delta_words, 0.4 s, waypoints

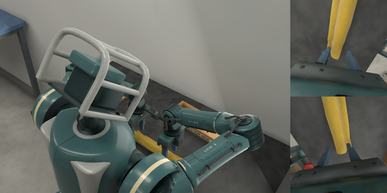R 103 986 839, -1 100 0, 65 1 76, 50. L -29 987 957, -1 100 0, -66 0 -75, 50. Base. Camera 1050, 0 64 77, 100 -1 0

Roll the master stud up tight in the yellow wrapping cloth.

R down 1 away 1 L right 1 down 1 away 1 B500500500
